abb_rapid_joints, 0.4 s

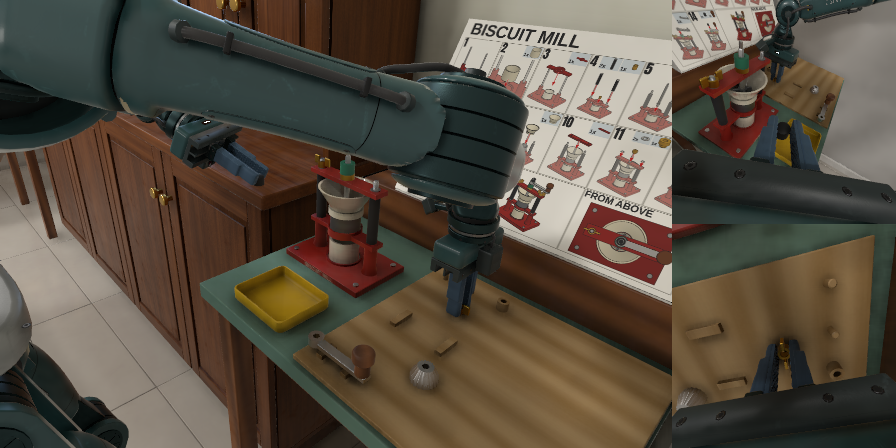R joints 70 46 -97 68 -96 66 -62, 521 -348 22, -1 -2 -100, 100 -6 0, 15. L joints 46 42 -76 121 -130 27 5, 386 -39 179, 28 -86 -42, -95 -32 1, 17. Torso joints 460. Base. Camera -46 -604 466, 66 59 -47, 68 -73 3
T_ROB_R: MoveAbsJ [70.3,45.8,-96.6,68.0,-96.4,66.4,-62.0], vmax, fine, tool0;
T_ROB_R: g_MoveTo 14.7;
T_ROB_L: MoveAbsJ [46.1,42.3,-75.7,120.8,-129.8,26.7,5.1], vmax, fine, tool0;
T_ROB_L: g_MoveTo 16.9;
Set_torso [459.9];
Set_base [0.0,0.0,0.0];

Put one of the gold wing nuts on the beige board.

T_ROB_R: MoveAbsJ [70.2,45.7,-96.7,67.9,-96.5,66.3,-62.0], vmax, fine, tool0;
T_ROB_R: g_MoveTo 29.7;
T_ROB_L: g_MoveTo 0.3;
Set_base [0.0,0.1,0.0];
